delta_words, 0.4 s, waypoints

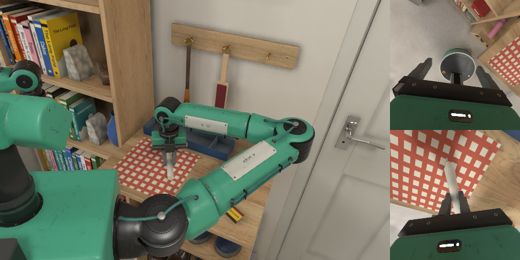R -57 681 744, 1 100 -1, 99 -1 14, 19. L -459 580 741, 0 100 0, 100 0 9, 110. Base. Camera 744, 3 59 81, 100 -5 0

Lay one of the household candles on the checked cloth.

R left 42 down 17 away 29 cw 32 close 6 L right 0 tipaway 0 B500500500
